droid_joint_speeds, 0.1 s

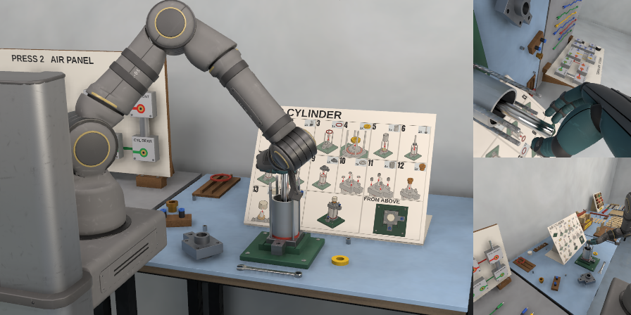R joints 42 36 -31 111 81 91 142, 369 -282 985, 87 -16 -47, 18 98 0, 32, tips 13 17 104, 18 62 105, 3 62 105. Torso joints 582. Base. Camera -976 -688 1414, 90 34 -27, 35 -94 -2

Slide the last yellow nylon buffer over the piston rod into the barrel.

[-0.10, -0.47, -0.10, -0.01, -0.19, 0.03, 0.44, 0.60, 0.000, 0.000, 0.000, 0.000, 0.000, 0.000, 0.000, 0.000, 0.000, 0.000, 0.000, 0.000, 0.00]
